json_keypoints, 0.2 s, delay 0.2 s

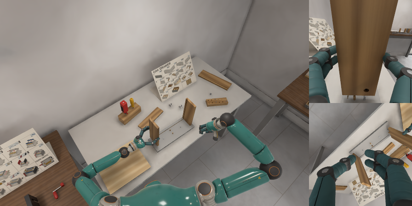R 416 -332 335, 27 23 -94, 9 96 26, 17, tips 0 -18 146, 12 17 146, -12 16 147. L 528 -26 179, 48 -88 1, -88 -48 0, 88, tips 0 53 146, 12 -52 147, -12 -52 147. Base. Camera -123 29 1403, 60 -6 -80, -13 -99 -2
{"right": {"points": [383.9, -359.6, 447.0, 414.5, -350.1, 329.9, 418.0, -314.3, 339.7], "thumb": [0.0, -18.0, 146.0], "index": [11.5, 16.6, 146.5], "middle": [-11.5, 16.2, 146.7]}, "left": {"points": [470.1, 79.7, 178.1, 480.1, -51.5, 178.6, 574.9, 0.3, 178.9], "thumb": [0.0, 53.5, 145.7], "index": [11.5, -51.7, 146.7], "middle": [-11.5, -51.6, 146.5]}, "base": [0.0, 0.0, 0.000]}

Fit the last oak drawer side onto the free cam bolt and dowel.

{"right": {"points": [383.7, -359.6, 447.1, 414.4, -350.3, 329.9, 417.9, -314.0, 339.8], "thumb": [0.0, -18.0, 145.9], "index": [11.5, 16.7, 146.4], "middle": [-11.5, 16.1, 146.6]}, "left": {"points": [471.1, 80.8, 176.4, 487.6, -46.9, 177.0, 569.6, -2.2, 177.3], "thumb": [0.0, 9.6, 137.2], "index": [11.5, -17.0, 141.9], "middle": [-11.5, -15.9, 141.7]}, "base": [0.2, -0.1, 0.000]}
